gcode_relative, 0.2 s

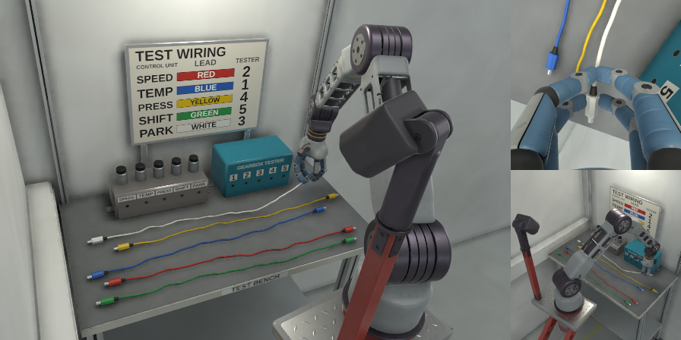R 739 -224 95, -1 5 -100, 93 36 1, 0, tips 19 -4 147, 18 6 146, -18 8 146, -18 -18 146. Base. Camera -124 626 905, 67 -49 -56, -53 -84 10

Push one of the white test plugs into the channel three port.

G91 G1 X-1.1 Y21.2 Z0.9 A0.3 B0.2 C13.7 S0.0
